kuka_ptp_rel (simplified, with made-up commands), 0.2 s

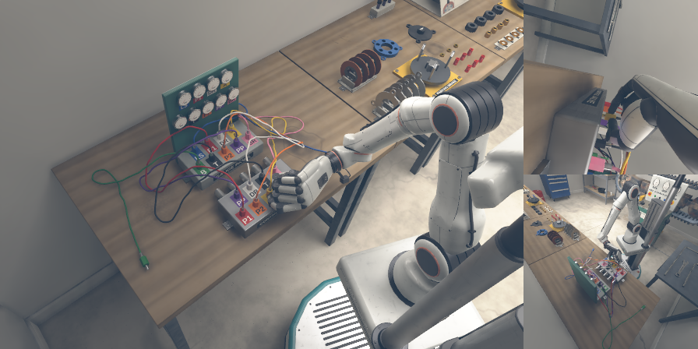R joints -8 19 135 -69 -97 -15, 407 327 72, 40 84 -36, -87 47 13, 0, tips 16 51 155, 27 80 157, 9 64 89, -14 61 79, -31 60 72. Torso joints 462. Base. Camera -175 574 1059, 54 -21 -82, -30 -95 5

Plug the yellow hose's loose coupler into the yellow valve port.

PTP_REL {A1 -0.16, A2 1.07, A3 -0.26, A4 0.16, A5 0.25, A6 -0.90}
